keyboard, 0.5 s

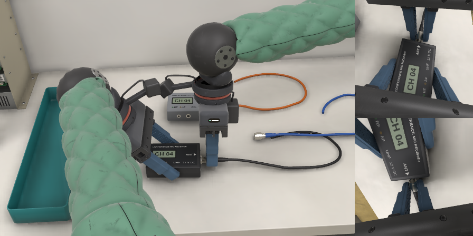R 45 575 561, -1 98 -22, 2 22 98, 14. L -30 578 561, 67 74 -1, -2 0 -100, 65. Camera 598, -2 65 76, 100 3 0

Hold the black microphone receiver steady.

R> d1 f1 w4 k23 j1 x14 L> x9
